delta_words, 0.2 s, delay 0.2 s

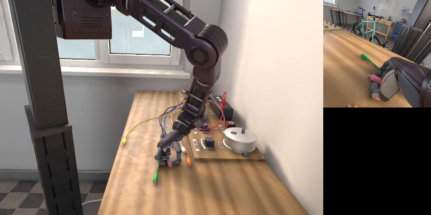R 38 422 572, 9 90 -43, -98 0 -21, 11, tips 14 23 91, 14 56 91, 5 36 62, -8 33 56, -18 33 50. Base. Camera 420, 1 36 93, 100 -3 0

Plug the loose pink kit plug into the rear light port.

R down 1 near 1 close 4t500504500i500495500m500500500l500500499 B500500500
